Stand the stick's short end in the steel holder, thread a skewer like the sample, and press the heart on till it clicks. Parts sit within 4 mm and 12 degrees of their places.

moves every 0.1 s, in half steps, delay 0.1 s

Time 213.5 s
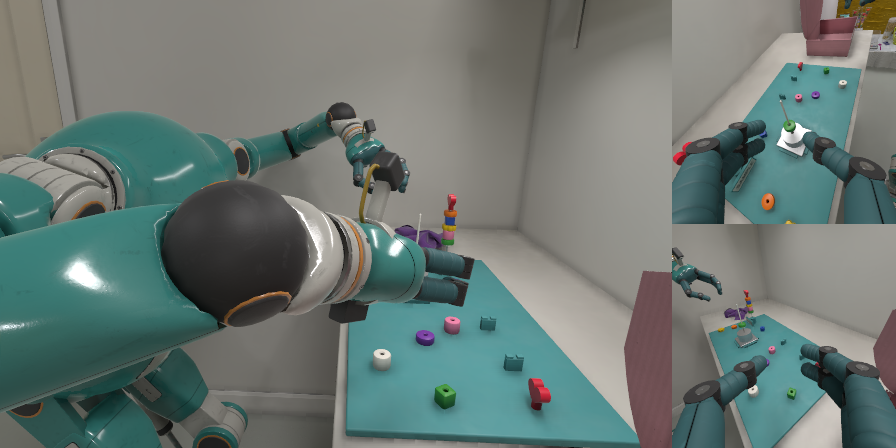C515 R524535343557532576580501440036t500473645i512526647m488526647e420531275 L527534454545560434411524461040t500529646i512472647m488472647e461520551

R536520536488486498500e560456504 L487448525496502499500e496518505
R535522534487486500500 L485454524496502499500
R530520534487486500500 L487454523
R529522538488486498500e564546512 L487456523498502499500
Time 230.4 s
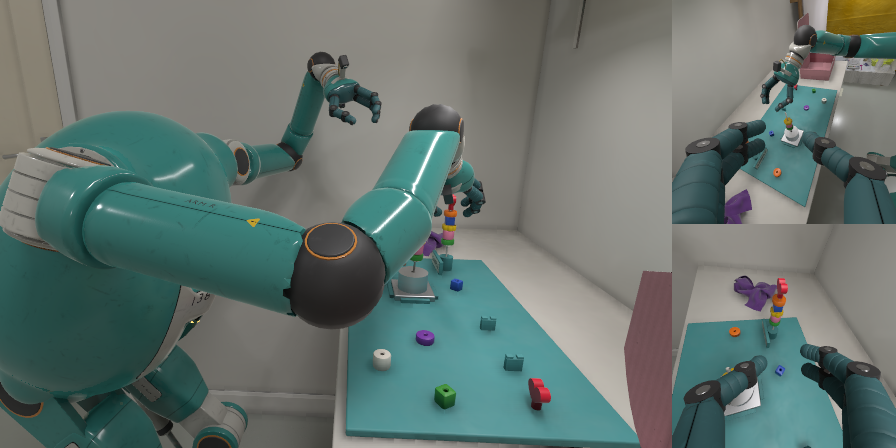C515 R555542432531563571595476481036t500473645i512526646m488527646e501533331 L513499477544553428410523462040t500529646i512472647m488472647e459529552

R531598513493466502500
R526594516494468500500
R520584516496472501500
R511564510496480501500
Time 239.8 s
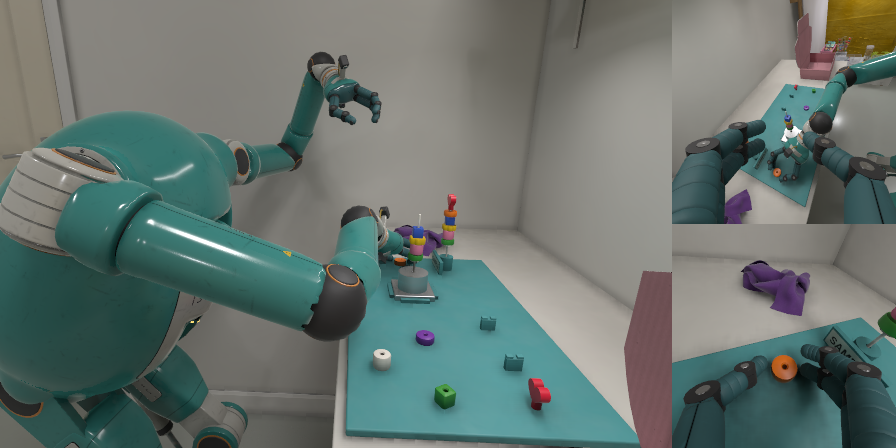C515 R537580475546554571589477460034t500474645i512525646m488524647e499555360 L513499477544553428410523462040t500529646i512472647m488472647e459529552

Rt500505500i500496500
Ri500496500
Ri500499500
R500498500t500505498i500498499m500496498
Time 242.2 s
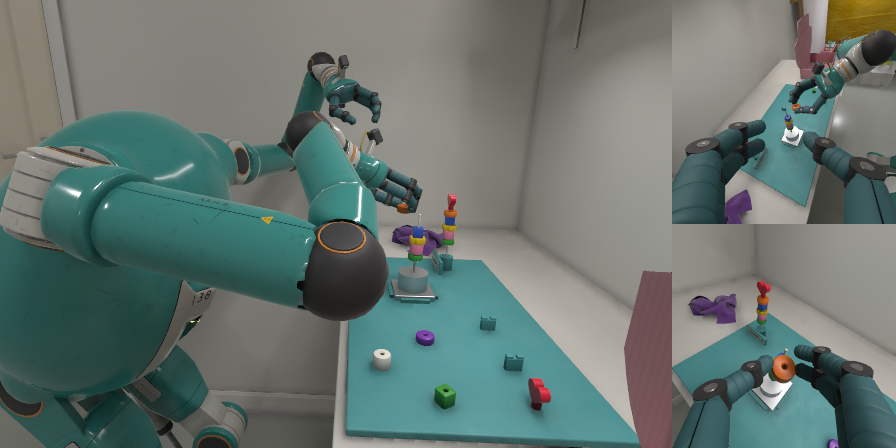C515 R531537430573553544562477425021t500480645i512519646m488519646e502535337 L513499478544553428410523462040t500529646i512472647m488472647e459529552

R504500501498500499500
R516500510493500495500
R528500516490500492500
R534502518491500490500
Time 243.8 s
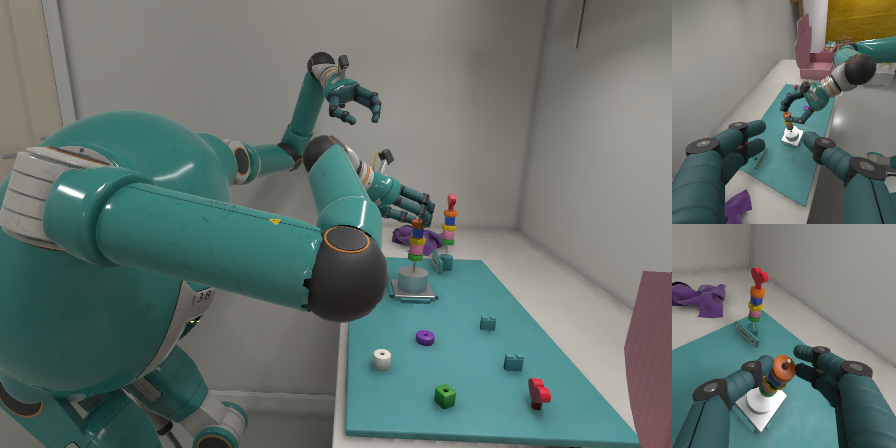C515 R539545435576552539560467427021t500480645i512518646m488519646e503537340 L513499477544553428410523462040t500529646i512472647m488472647e459529552

hold
Rt500501500m500498500
R500498500t500499500m500500501
Rt500498500i500502500m500502500
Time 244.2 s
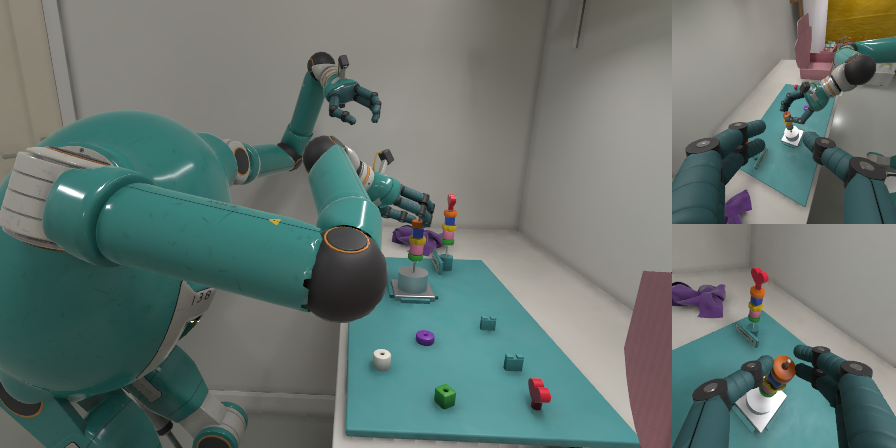C515 R539545435576552539560467427021t500480645i512518646m488519646e503537340 L513499477544553428410523462040t500529646i512472647m488472647e459529552

R500496500t500497500i500503500m500503500
R493494495t500496500i500505500m500504499
R483490489t500491500i500509501m500509500
R469482485t500490500i500510501m500510500
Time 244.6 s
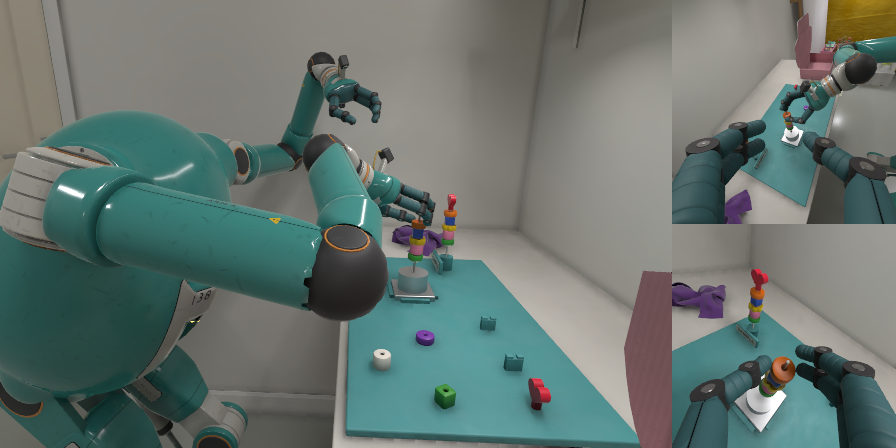C515 R538544435576552539560467427027t500477645i512521646m488521647e503537340 L513499477544553428410523462040t500529646i512472647m488472647e459529552

R461474480
R466478482
R479484488i500502500m500502500
R489492496
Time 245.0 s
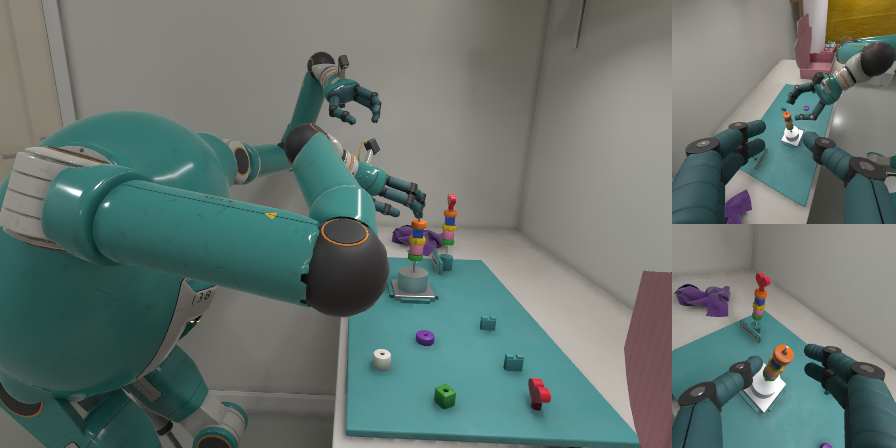C515 R531540431576551539560467427045t500468645i512530647m488531647e503534338 L513499477544553428410523462040t500529646i512472647m488472647e459529552

Ri500501500
hold
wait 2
R500500500
Re501474490
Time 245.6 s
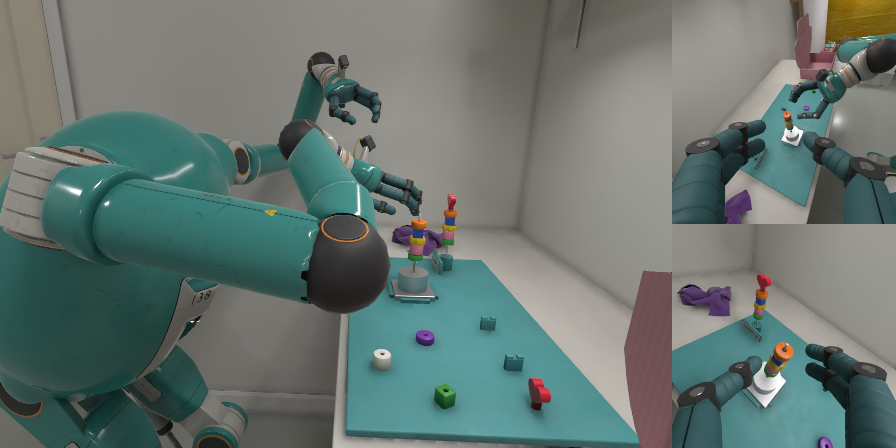C515 R530539430576552539560467427047t500467645i512531647m488531647e503533338 L513499477544553428410523462040t500529646i512472647m488472647e459529552

Re502444484
R501498498e500430483
Re497426486
R500500500500500500500e494426487
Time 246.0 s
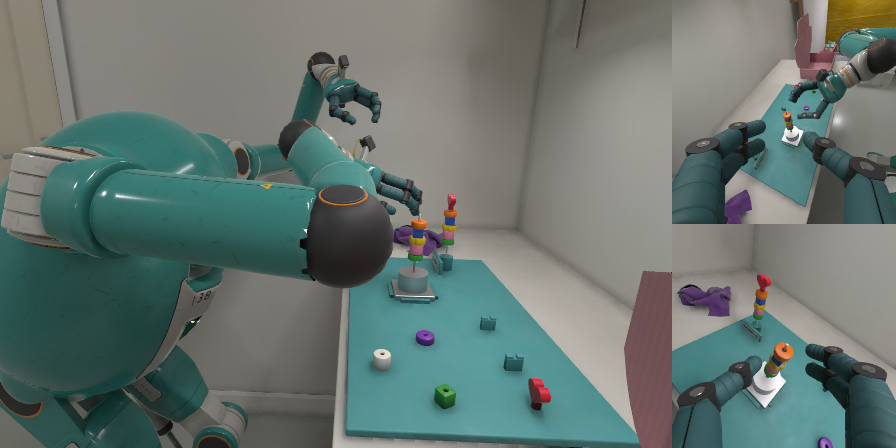C515 R530539430576551539560467427047t500467645i512531647m488531647e503524336 L513499477544553428410523462040t500529646i512472647m488472647e459529552

Re493434491
hold
R501500498
hold
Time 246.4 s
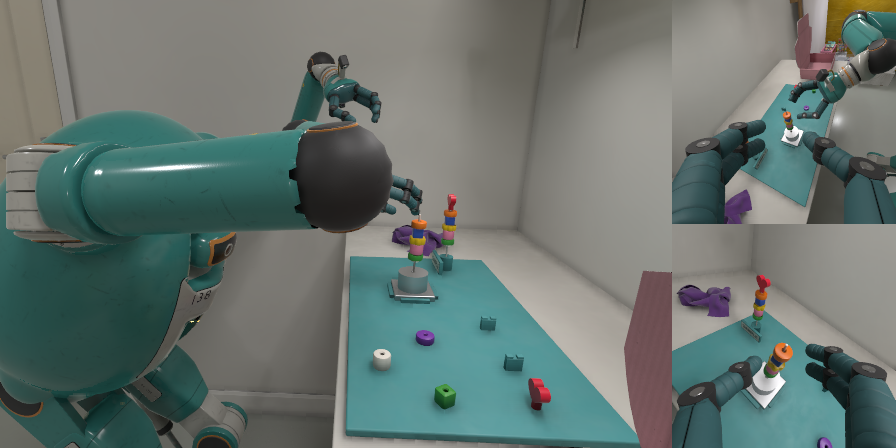C515 R530539430576551539560467427047t500467645i512531647m488531647e502512334 L513499477544553428410523462040t500529646i512472647m488472647e459529552

hold
R504502489500502500500t500501500i500499500m500499500
R510504472501506503500t500503500i500498500m500497500
R520508444502512505500t500500501i500499500m500499500
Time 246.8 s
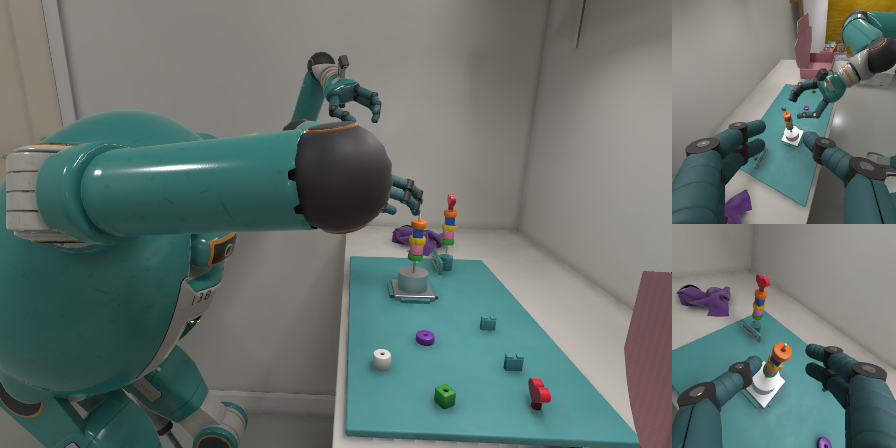C515 R530539429577552539559467427047t500467645i512531647m488531647e501512333 L513499477544553428410523462040t500529646i512472647m488472647e459529552

R528514421502516507500t500501500
R534518406501520509500e469502427
R536518400501522509500e463500425
R536520398503522510500e458502428
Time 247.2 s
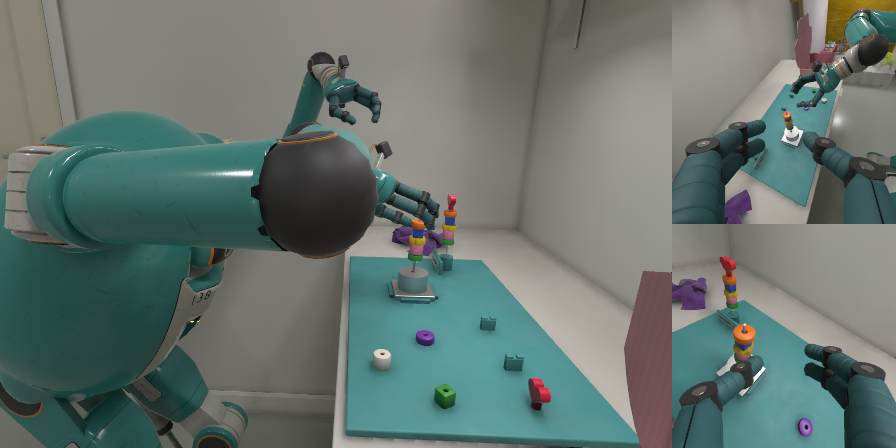C515 R536542414578555531552471420044t500469646i512530647m488530647e497513321 L513499477544553428410523462040t500529646i512472647m488472647e459529552

R536520400503522510500 L500500500
R536522398500522511500
R538522399500522511500t500499500
R540526400501522509500
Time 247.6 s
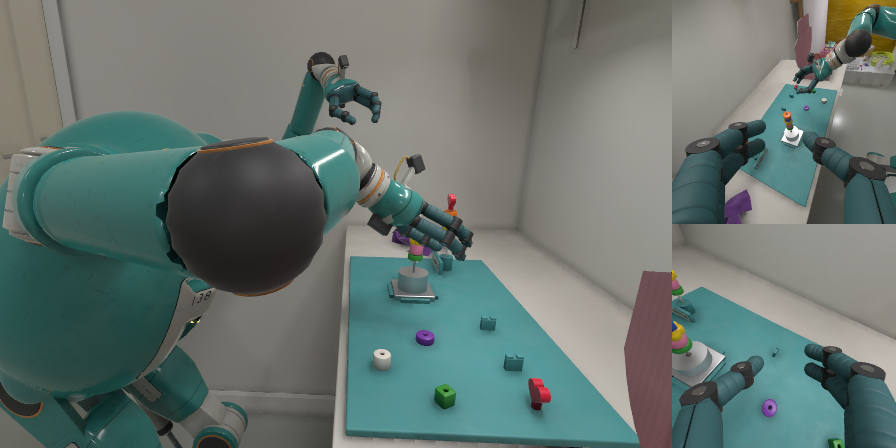C515 R544546392578560519540475412044t500469645i512530647m488530647e487514306 L513499477544553427410523462040t500529646i512472647m488472647e459529552

R539530402501522509500
R539534403501524509500
R539538408503522510500
R540548419501522509500e480506480
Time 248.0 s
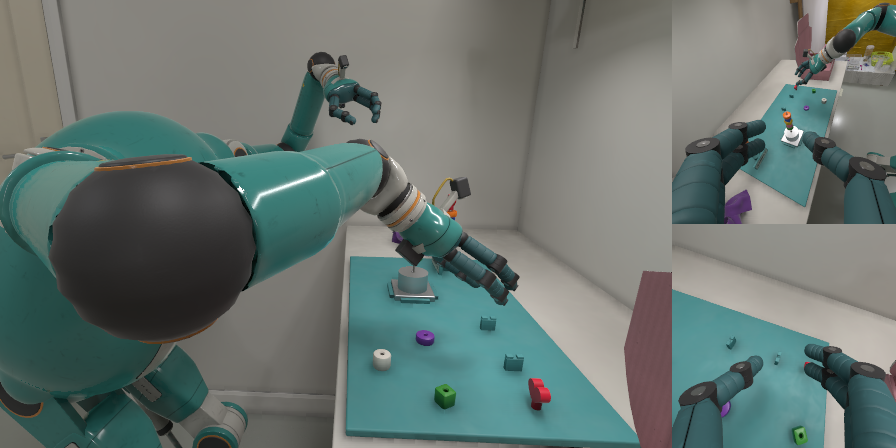C515 R552553370575565507527479406044t500468645i512530647m488530647e479516297 L513499477544553427410523462040t500529646i512472647m488472647e459529552

R537554432502520507500
R527546461501514504500
R515536482501508504500
R505518498499504502500
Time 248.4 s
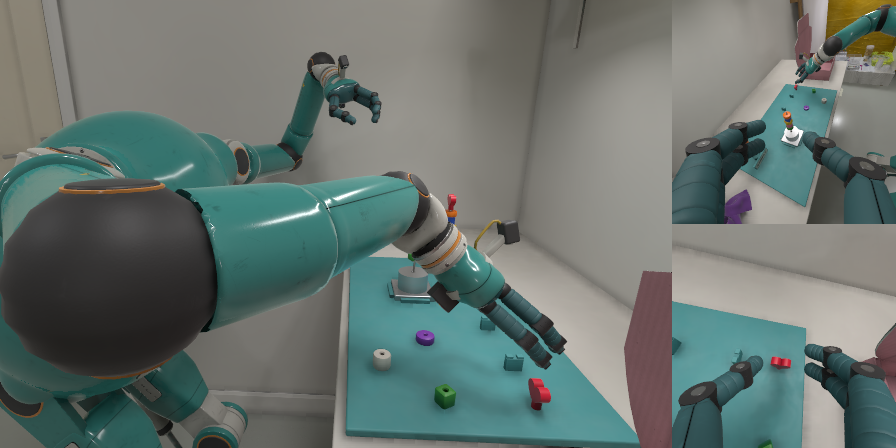C515 R560563356572570498515482403044t500468645i512530647m488530647e476518294 L513499477544553428410523462040t500529646i512472647m488472647e459529552

hold
R500500500
hold
R500502500
R504510501
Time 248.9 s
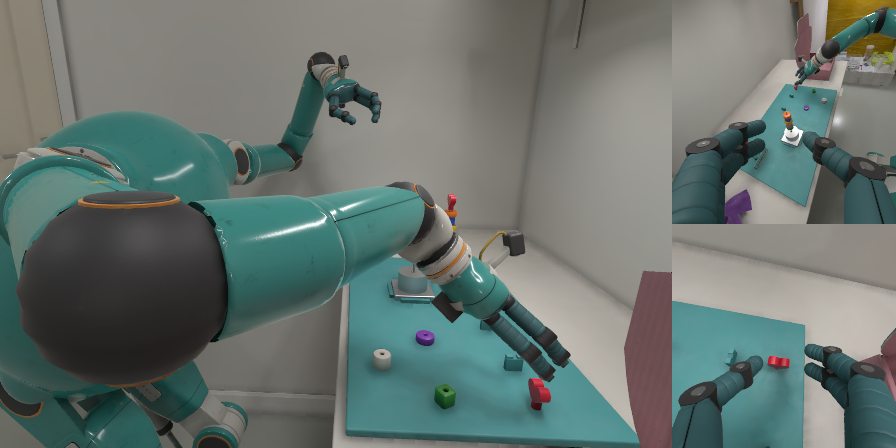C515 R561566355571570496513482403044t500468645i512530647m488530647e477520295 L513499477544553428410523462040t500529646i512472647m488472647e459529552

R508522501
R514534503
R518542504
R516538504t500504499i500497499m500497499
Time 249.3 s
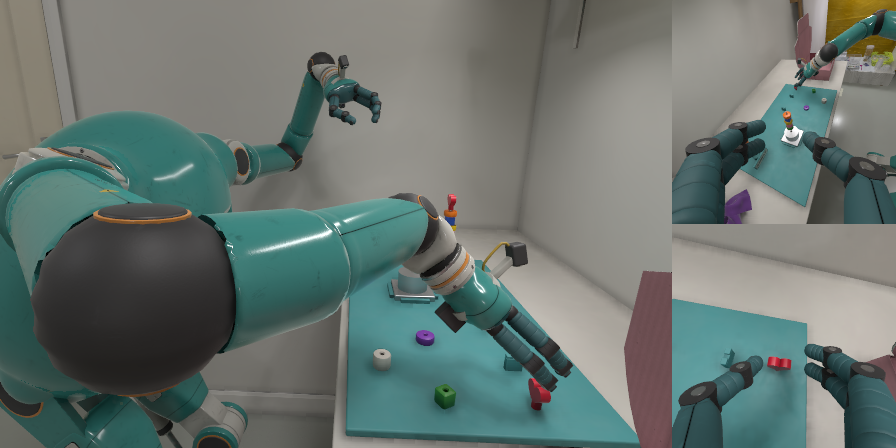C515 R562570356571570496513482403044t500468645i512530647m488530647e478522296 L513499477544553428410523462040t500529646i512472647m488472647e459529552

R510532501t500503500i500497500m500496500
R504518499t500505500i500495500m500495500
R501508498m500496500
Rt500504500i500496500m500495500
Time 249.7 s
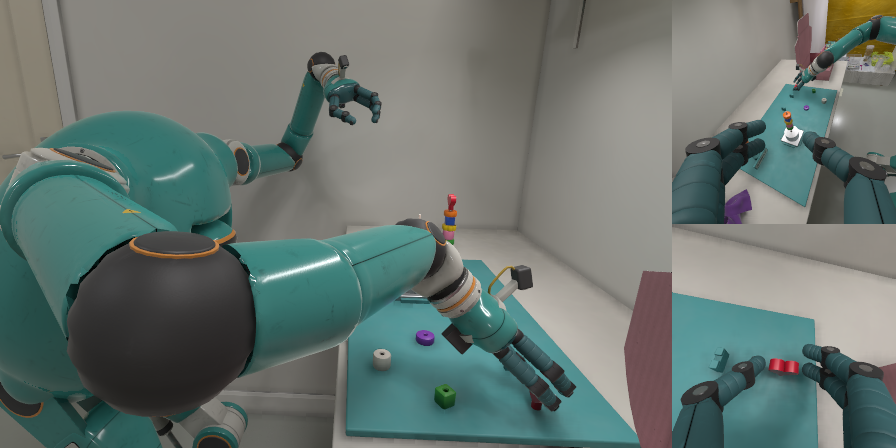C515 R565577356571570496513482403038t500472645i512527646m488527646e480526297 L513499477544553428410523462040t500529646i512472647m488472647e459529552

Rt500504500i500495500m500496500
Rt500502500i500498500m500499500
R500500500t500505499i500496499m500496499
R500498500
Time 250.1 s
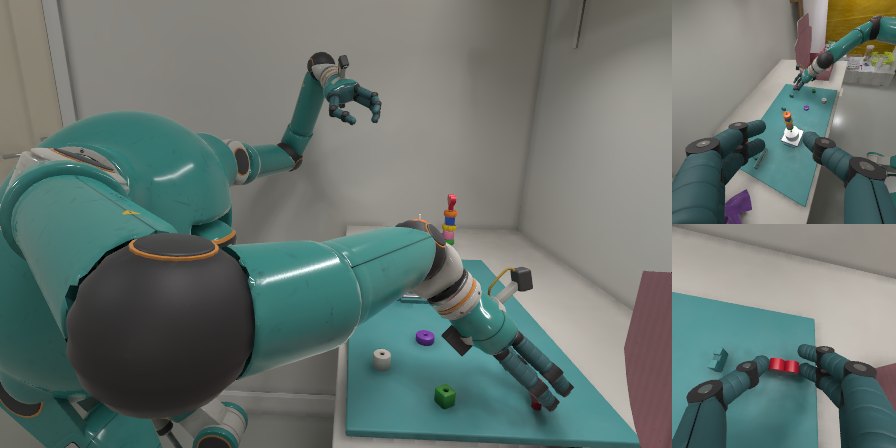C515 R565577356571570496513482403030t500476645i512523646m488523647e480526297 L513499477544553428410523462040t500529646i512472647m488472647e459529552

R500488500t500502499i500499499m500497499
R499470502t500503499i500499500m500496499
R497450508
R492432516500498500500
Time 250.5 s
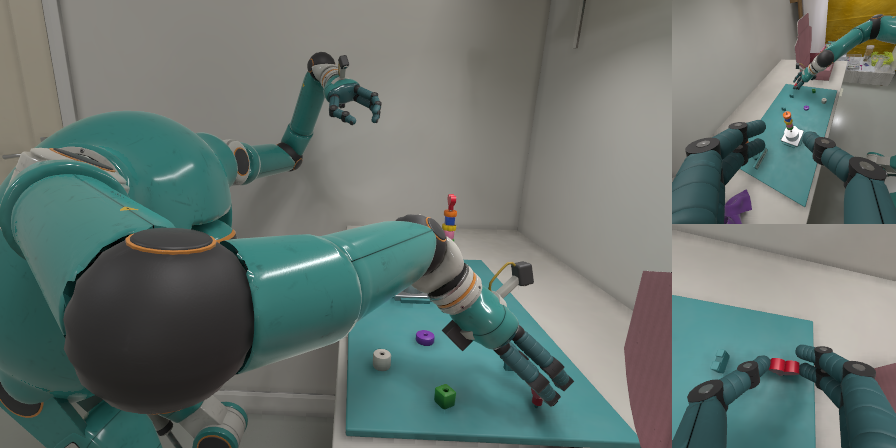C515 R565574356571570496513482403028t500477645i512521645m488523646e480525297 L513499477544553428410523462040t500529646i512472647m488472647e459529552

R484416528m500495499
R477406541i500499500e510454512
R473408552500498500500e515452518
R471410558t500504499e520454526
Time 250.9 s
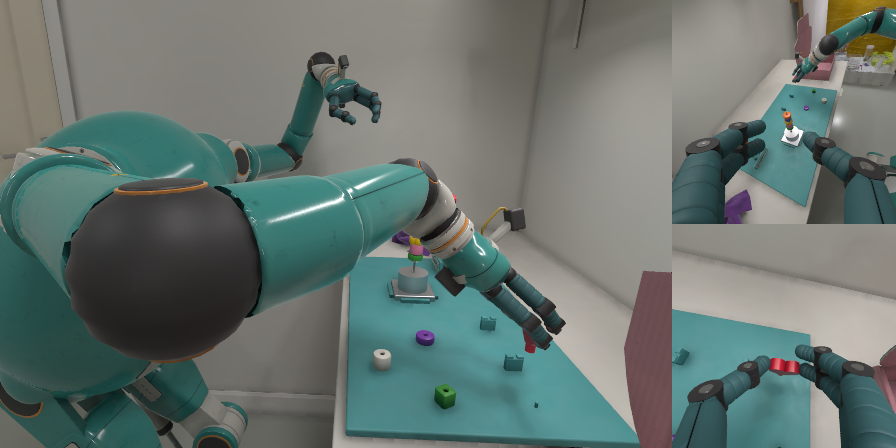C515 R561557362571570497514482403027t500477645i512520646m488523646e481517299 L513499477544553428410523462040t500529646i512472647m488472647e459529552

R467416563500498500500
R464418566m500495499
R460424571500498500500i500499500m500494499
R459430574500498500500t500504499
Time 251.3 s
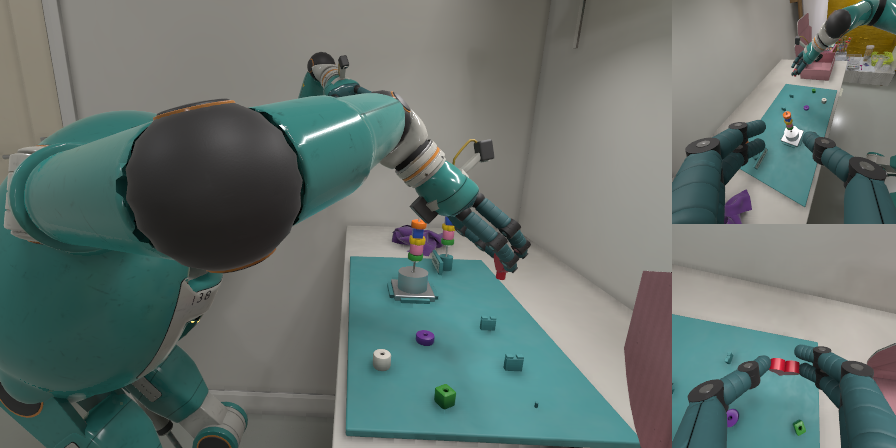C515 R554538375572570498516481403026t500477645i512519646m488523647e486508306 L513499477544553428410523462040t500529646i512472647m488472647e459529552

R458440581500498500500
R457446584501498498500t500505499i500499500
R453458589m500493498
R452468593500498500500
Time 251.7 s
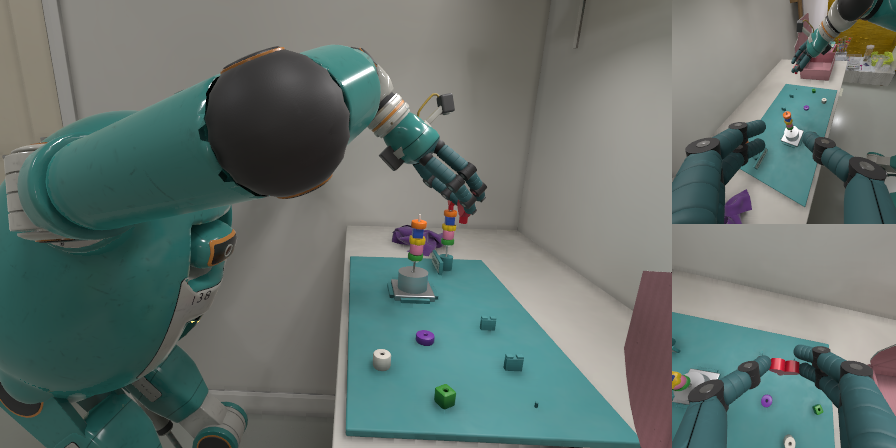C515 R545525392572569499517481403026t500477645i512518646m488523647e493500319 L513499477544553428410523462040t500529646i512472647m488472647e459529552

R450482597500496500500e517452584
R452496598t500504499m500494498e508446586
R455512596500498500500t500503499i500501500e508462590
R459528596500498500500e506472591
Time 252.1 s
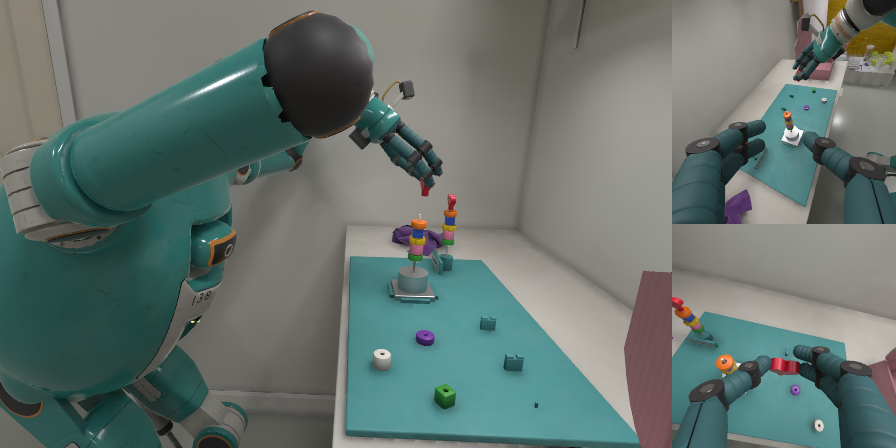C515 R534521412572569500519481404025t500478645i512518646m488523647e497490337 L513499477544553428410523462040t500529646i512472647m488472647e459529552

R471540587e505484582
R481548576501496498500
R496540552t500505499i500499500m500493499
R508528526t500506499
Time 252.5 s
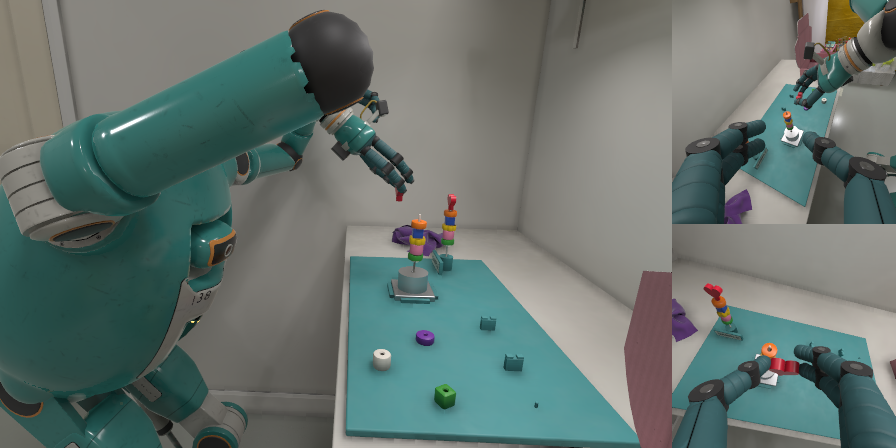C515 R527529431573569501520481404026t500477645i512519646m488523647e498487356 L513499478544553428410523462040t500529646i512472647m488472647e459529552

R509512510i500498500m500493498
Rm500493498
R500500500t500503499i500501500m500494498
Rt500502499
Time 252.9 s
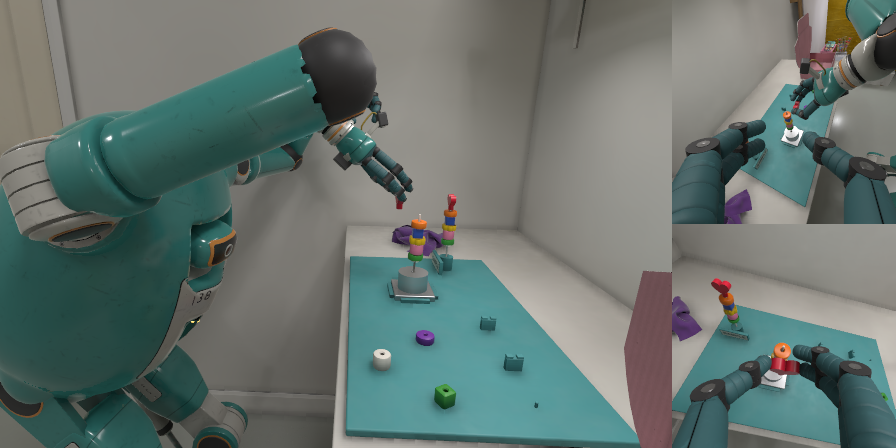C515 R528532434573568502520481404025t500478645i512517646m488523647e499489359 L513499477544553428410523462040t500529646i512472647m488472647e459529552

R504500499t500501500i500502501m500495499
R521500501497500503500i500502501m500496499
R537500503492500504500m500495499
R544506503492500504500t500503499m500496499
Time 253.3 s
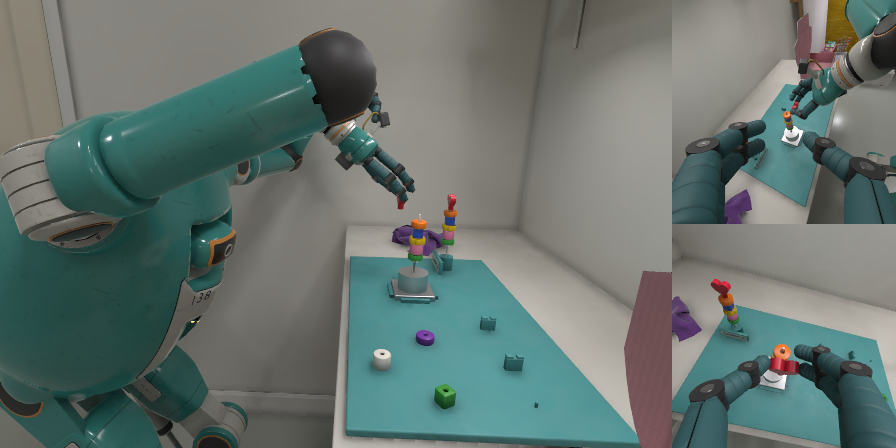C515 R530532434572569501521480404027t500476646i512519646m488523647e499490359 L513499477544553428410523462040t500529646i512472647m488472647e459529552

R541510504495500502500
R527510501t500502499m500497499
R513506500i500501500
R504508499
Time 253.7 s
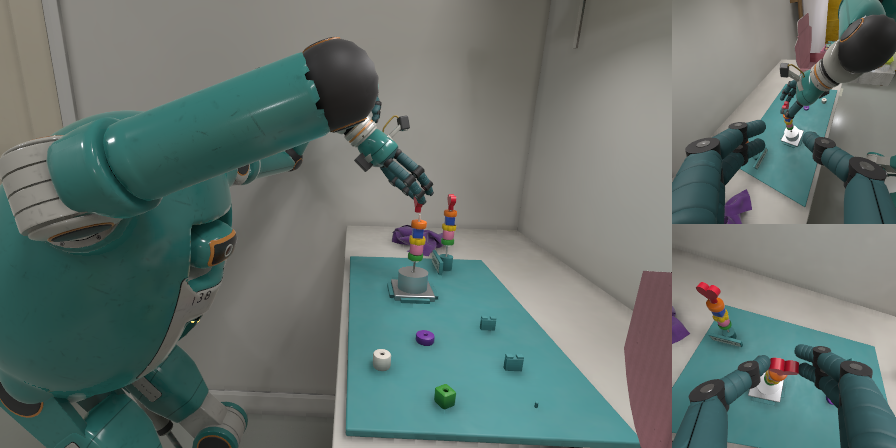C515 R538534435571571498521477405027t500477646i512520646m488523647e500491361 L513499477544553428410523462040t500529646i512472647m488472647e459529552

R502512501t500503499i500500499m500496499
R500514500t500505499i500498499m500495499
R500512500t500504499m500496499
Rt500501500i500500501m500499500
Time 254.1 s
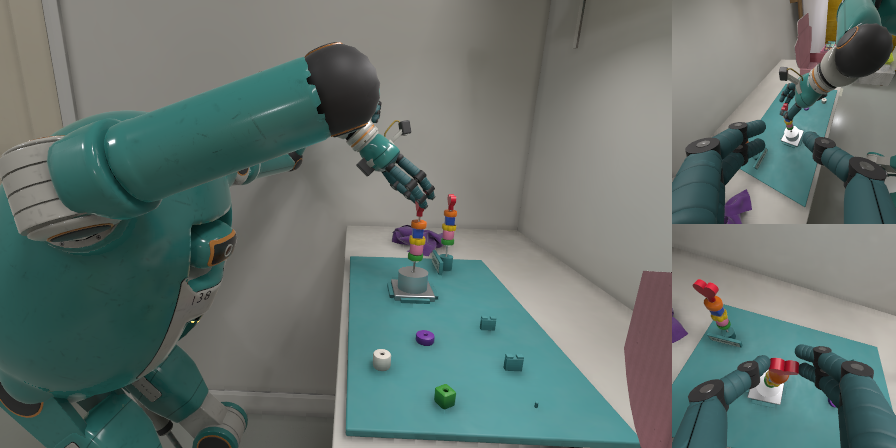C515 R539536435571570499521477405027t500477645i512520646m488523647e501493361 L513499477544553428410523462040t500529646i512472647m488472647e459529552

R500500500t500498500i500502501m500501500
R500488500t500497500i500504501m500502500
R500478500t500496500i500505500m500503500
R500474500t500495500i500506500m500504500
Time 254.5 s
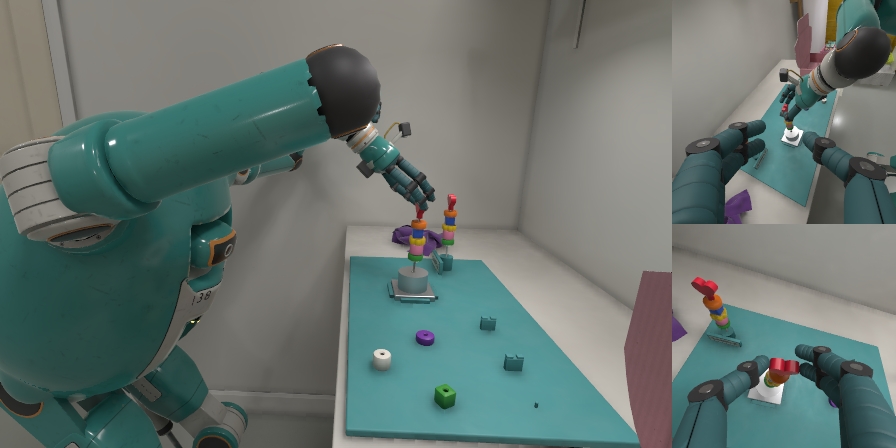C515 R539536435571570499521477405030t500475645i512521647m488524647e501493361 L513499477544553428410523462040t500529646i512472647m488472647e459529552

R500476500t500495500i500508500m500506500
R500484500t500496500
hold
hold
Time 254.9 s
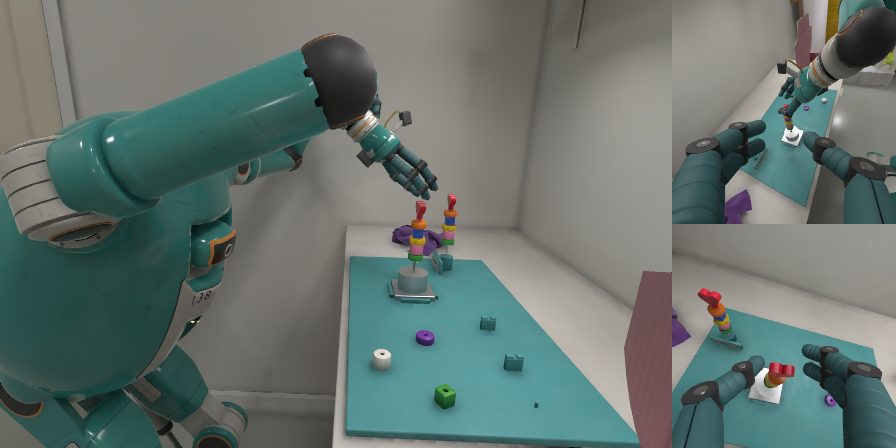C515 R539531435571570498521477405042t500470646i512528647m488529647e500490361 L513499477544553428410523462040t500529646i512472647m488472647e459529552

hold
R499500485502500501500
R499502468504500499500
R498502459509500499500
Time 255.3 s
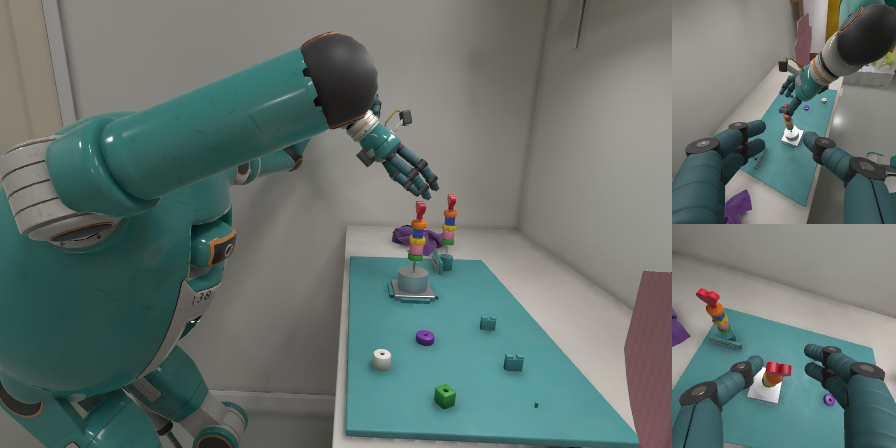C515 R539531433571570499521478405044t500469646i512530647m488531647e500490359 L513499478544553427410523462040t500529646i512472647m488472647e459529552

R499502461508498501500
R501506475
R499510491500500500500
R500512500
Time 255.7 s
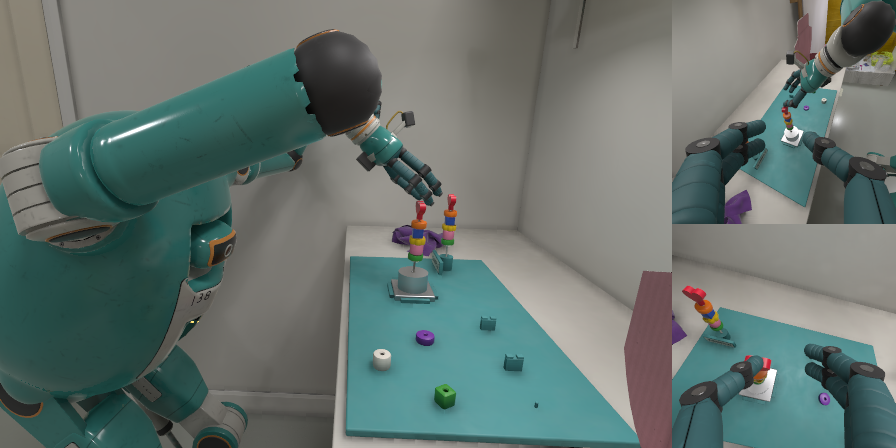C515 R539532426571570503522482404044t500469646i512530647m488531647e500492350 L513499477544553428410523462040t500529646i512472647m488472647e459529552

R500514500
R500518500
R500522500
R500524500t500496501
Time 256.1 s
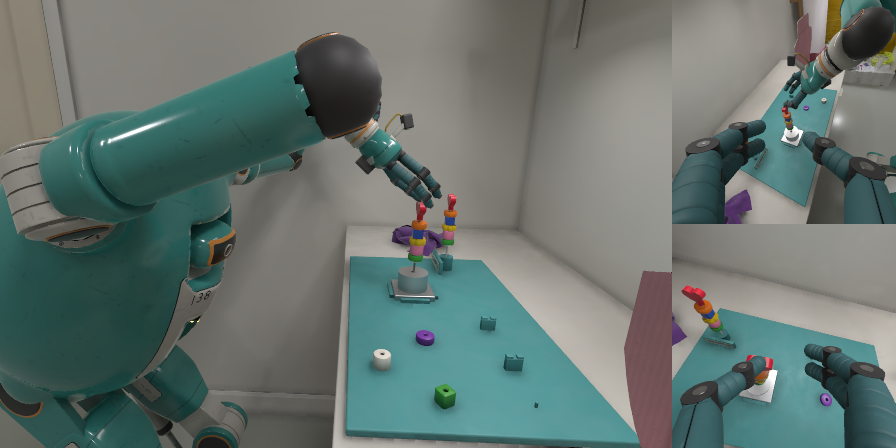C515 R538533427572569503521483404041t500472644i512530647m488531647e500492350 L513499477544553428410523462040t500529646i512472647m488472647e459529552

R503524499t500494502
Rt500492502
Rt500491503
R501510498t500490503
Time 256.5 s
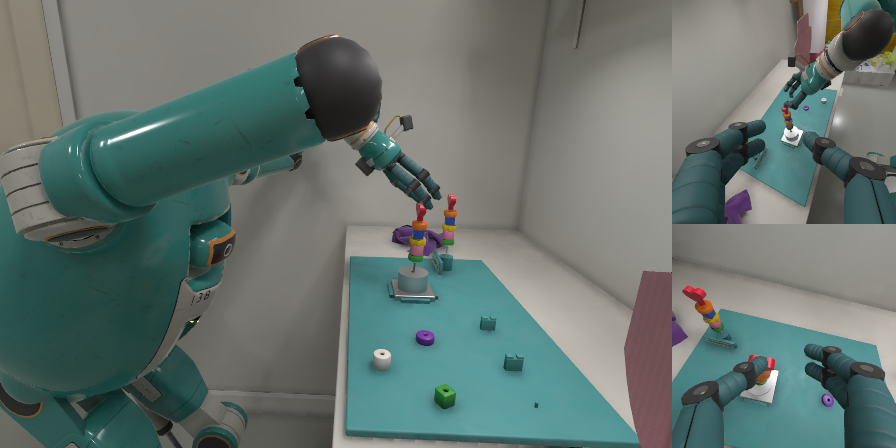C515 R538534427572569504521483404039t500474644i512530647m488531647e500493349 L513499477544553428410523462040t500529646i512472647m488472647e459529552

R502498501t500489503
R503490514t500490503
R504486531t500493501
R503490539
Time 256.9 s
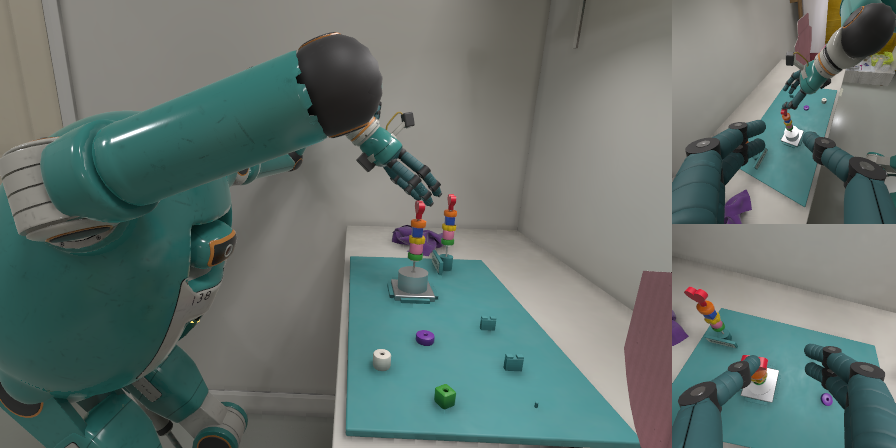C515 R539532428571570503522482404049t500464647i512530647m488531647e500492351 L513499477544553428410523462040t500529646i512472647m488472647e459529552

R502498537t500504499
R503502522t500506499
hold
R500500500t500503499
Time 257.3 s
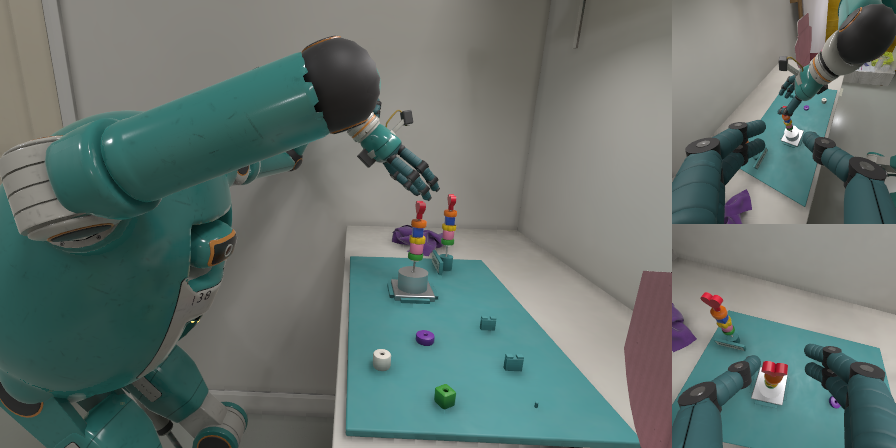C515 R539531435571570502521481404046t500466646i512530647m488531647e500491358 L513499478544553428410523462040t500529646i512472647m488472647e459529552

hold
R500502500m500499500
R502512507t500504499i500497499m500496499
R502522511t500502500i500498500m500498500
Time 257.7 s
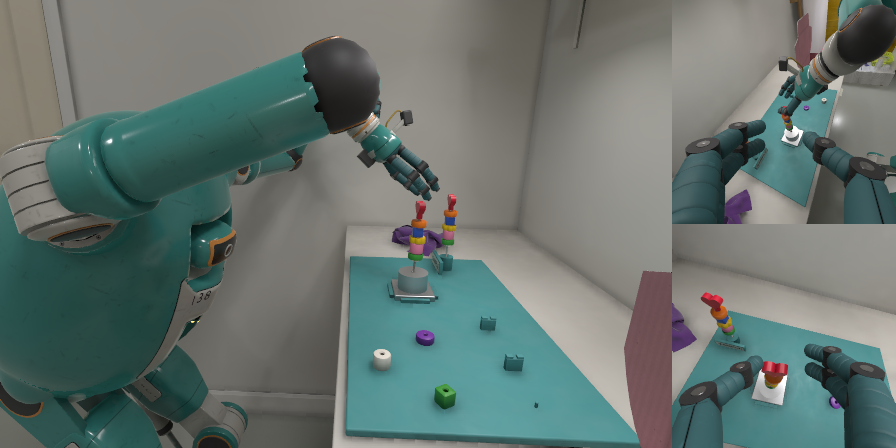C515 R539532435571570502522482404044t500469645i512530647m488530647e500491358 L513499477544553428410523462040t500529646i512472647m488472647e459529552

R500530513t500503499i500497499m500497499
R499530510t500502500i500498500m500497500
R500520506t500504500i500496500m500495500
R501510503
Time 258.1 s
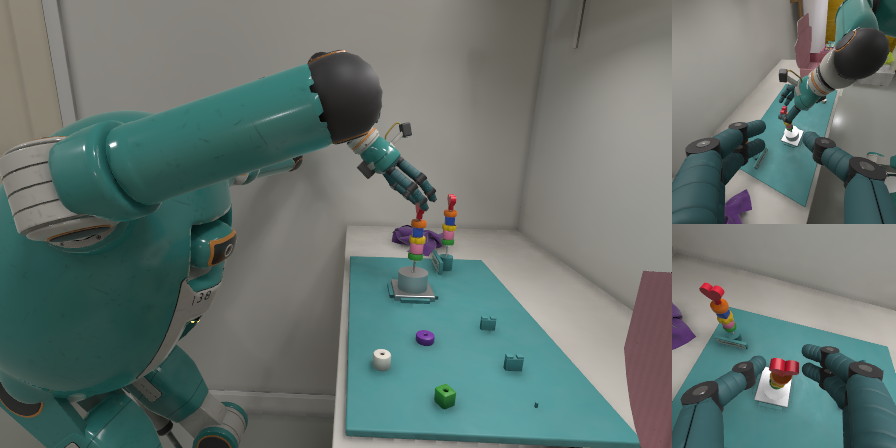C515 R539537437571570502522481404037t500472645i512527646m488527646e501494360 L513499477544553428410523462040t500529646i512472647m488472647e459529552

Rt500504500i500496500m500496500
Rt500501500i500499500m500499500
Rt500502500i500498500m500497500
hold
Rt500503500m500497499
Ri500498500m500497499
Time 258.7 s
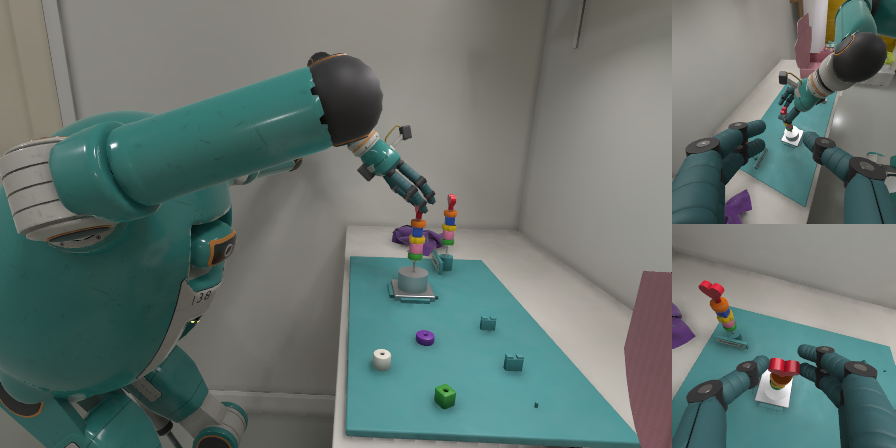C515 R539538437571570502522482404030t500476645i512523646m488523647e501495361 L513499477544553428410523462040t500529646i512472647m488472647e459529552

R499496497503500499500
R498494495t500503499m500496499
R498494493502500501500
R499494496504500501500
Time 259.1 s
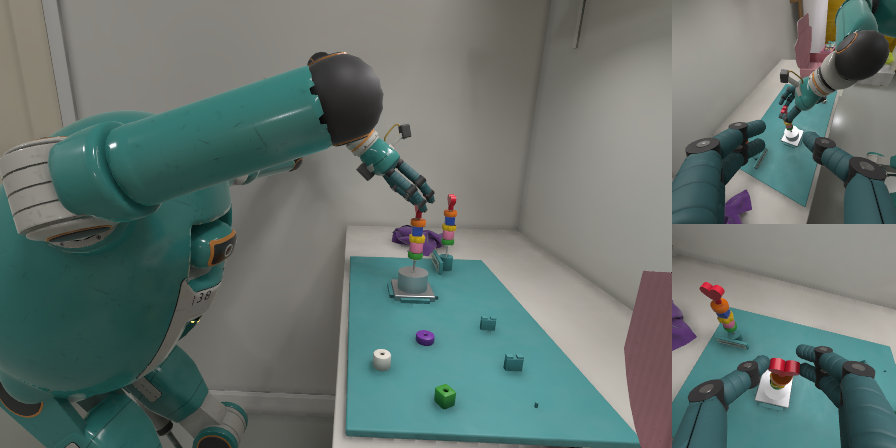C515 R539537437571570503522483404028t500476645i512521646m488523647e501495360 L513499477544553428410523462040t500529646i512472647m488472647e459529552

R499496497
hold
hold
hold
R504502499
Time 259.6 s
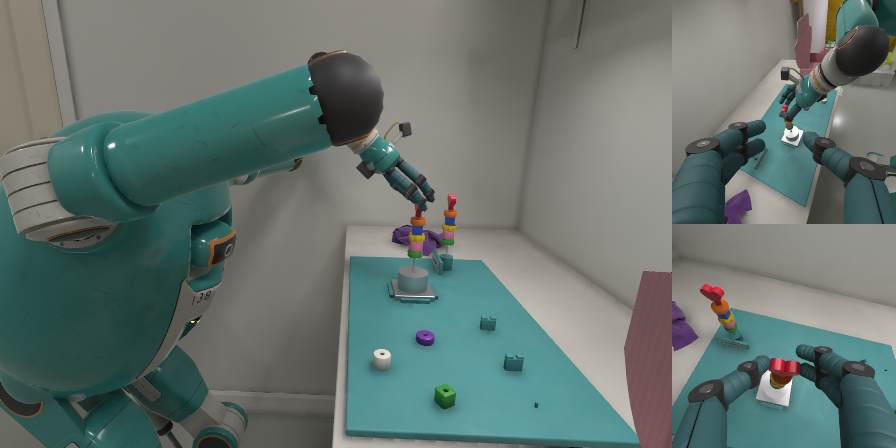C515 R539537436571570505522484404028t500477645i512521646m488523647e501495358 L513499477544553428410523462040t500529646i512472647m488472647e459529552

R509506499
R507508498
R503508499
R496506501
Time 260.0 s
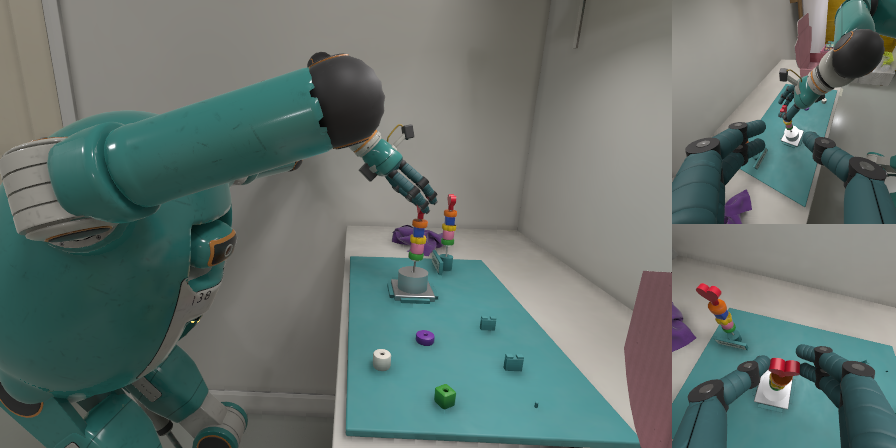C515 R540538436571570504522484404028t500477645i512521646m488523647e502495358 L513499477544553428410523462040t500529646i512472647m488472647e459529552

R491504501
R489504500
R490500499
hold
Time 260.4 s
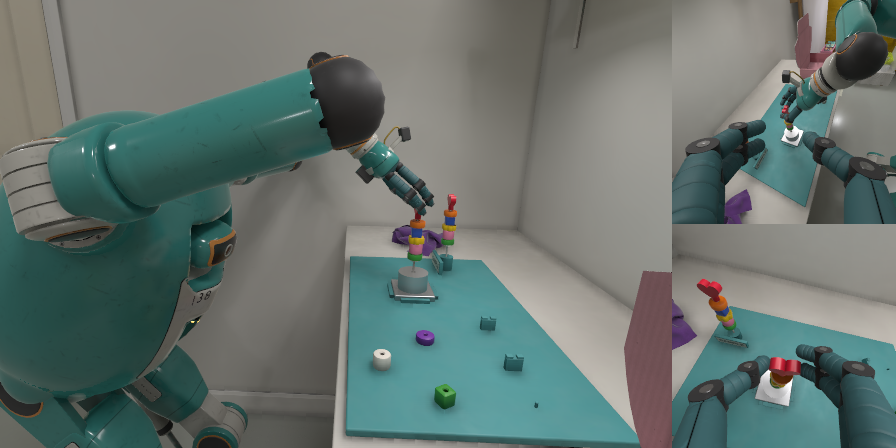C515 R538539436571570505522484404027t500477645i512521646m488522646e502496358 L513499477544553428410523462040t500529646i512472647m488472647e459529552

R496500499m500498500
Rt500501500m500499500
Rt500499500i500501500m500501500
Rt500497500i500503500m500502500
Rt500496500i500504500m500503500
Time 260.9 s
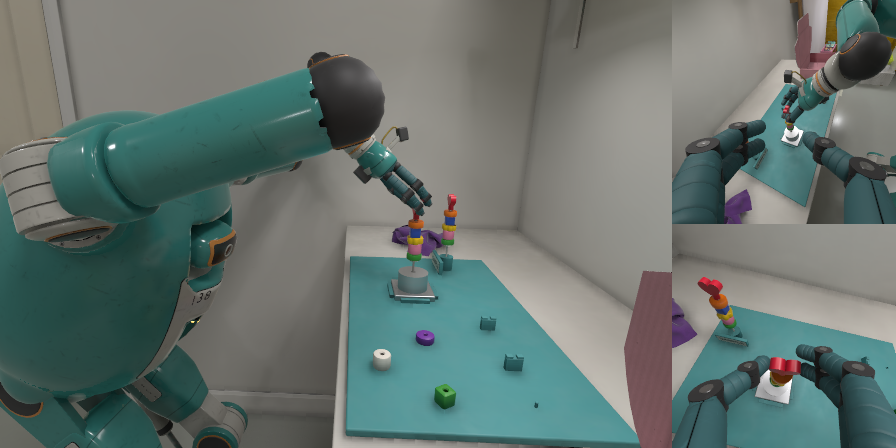C515 R538539436571570504522484404028t500477645i512521646m488523647e502496358 L513499477544553428410523462040t500529646i512472647m488472647e459529552

Rt500495500i500505500m500504500
Rt500493500i500509500m500508500
hold
Rt500496500
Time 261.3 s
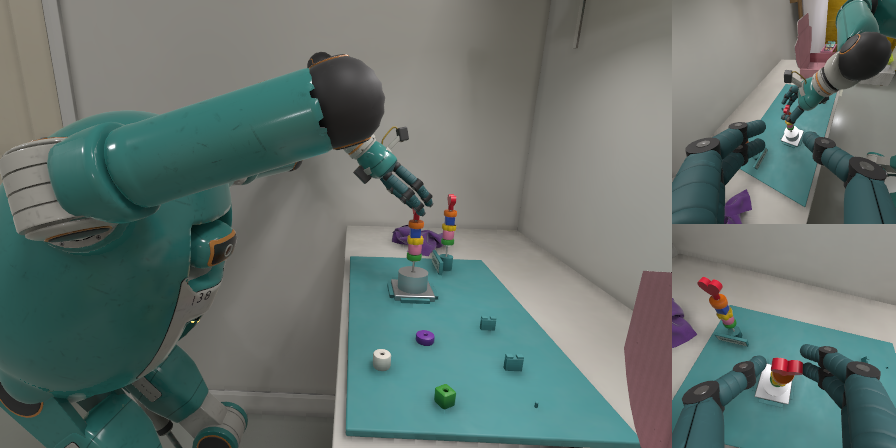C515 R538539436571570504522484404039t500471645i512527646m488528647e502496358 L513499477544553428410523462040t500529646i512472647m488472647e459529552

hold
hold
hold
R491492501t500494501i500506501m500506500
R479482499
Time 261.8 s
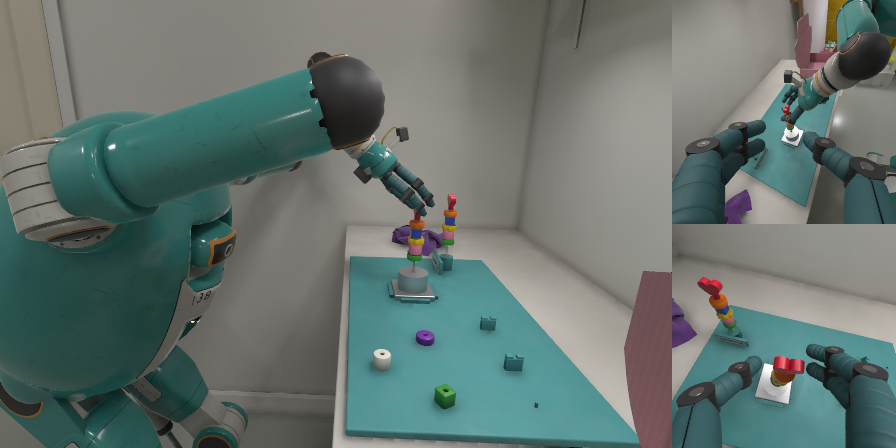C515 R538539436571570504522484404048t500467645i512532646m488532647e502496358 L513499477544553428410523462040t500529646i512472647m488472647e459529552

R467470499t500495500i500505500
R456464497
R446454489
R441446481
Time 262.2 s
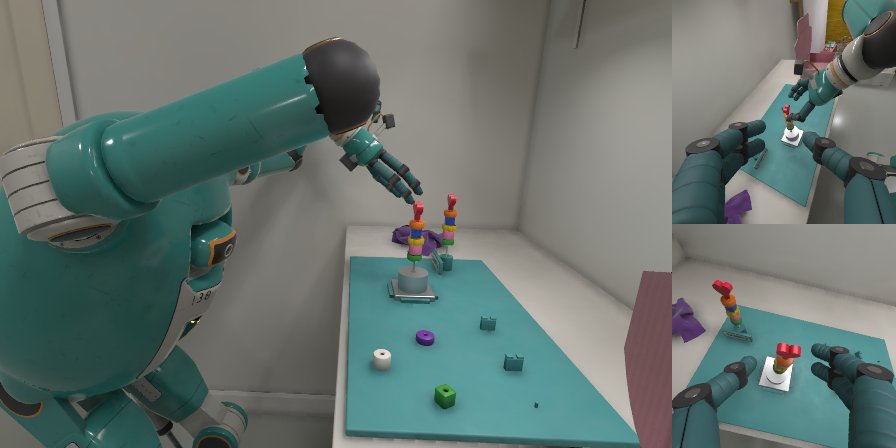C515 R530532435571570505522484404059t500461645i512538647m488538647e500492358 L513499477544553428410523462040t500529646i512472647m488472647e459529552

R441444470e475446480
R446448466e467436473
R461462471e473450475
R477478481
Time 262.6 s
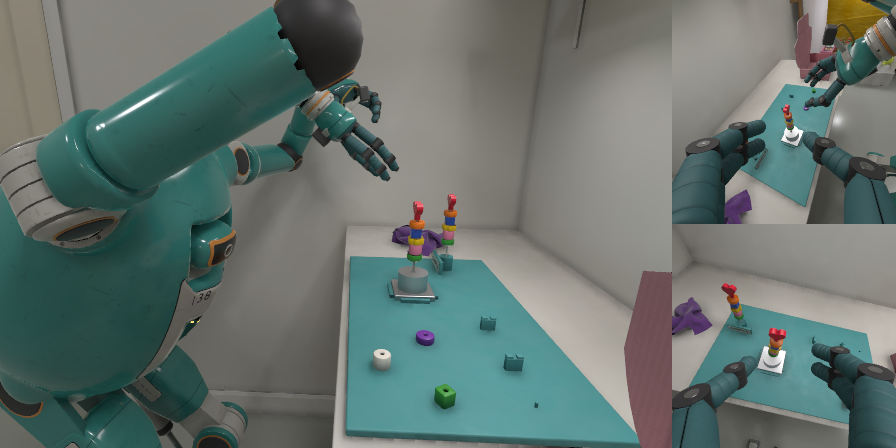C515 R518521429572570505522484404059t500461645i512538646m488538647e495481354 L513499477544553427410523462040t500529646i512472647m488472647e459529552

R491490490
hold
hold
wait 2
R511504506t500504500i500496500m500496500
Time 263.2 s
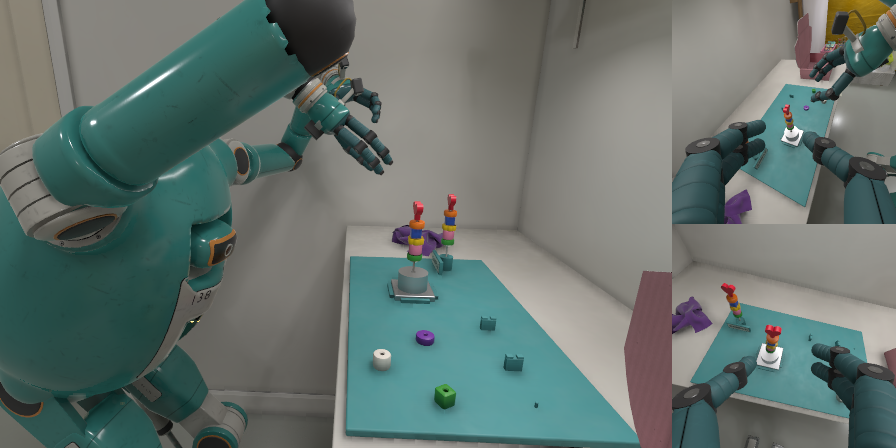C515 R516519427571570504522484404059t500461645i512538646m488538647e493478352 L513499477544553428410523462040t500529646i512472647m488472647e459529552

R523512513t500505500i500495500m500495500
R546524521498500499500t500505500i500495500m500495500
R565534527t500505500i500495500m500495500
R571542527498500499500i500498500m500497500
